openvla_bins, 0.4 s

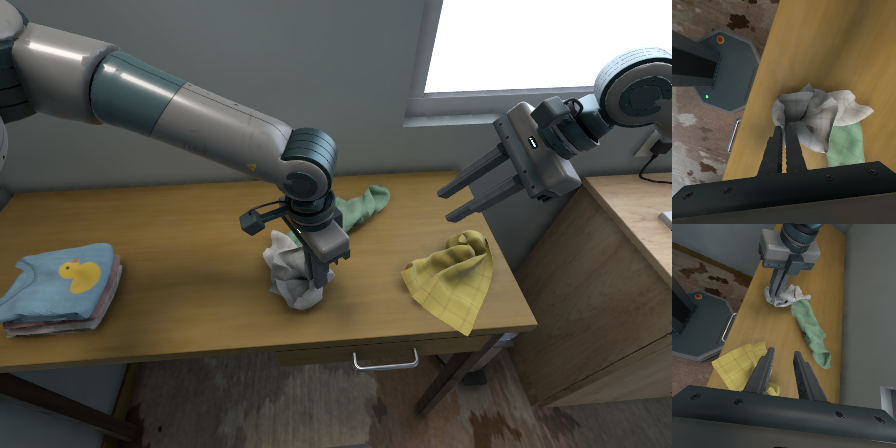R 191 -33 543, -55 45 71, -17 -88 44, 35. L -32 98 599, 2 66 75, -57 -61 55, 7. Base. Head -5 49. Camera 1419, 0 -66 -75

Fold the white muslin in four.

141 127 129 128 121 134 70 145 144 135 126 117 137 8 128 128 128 128 128
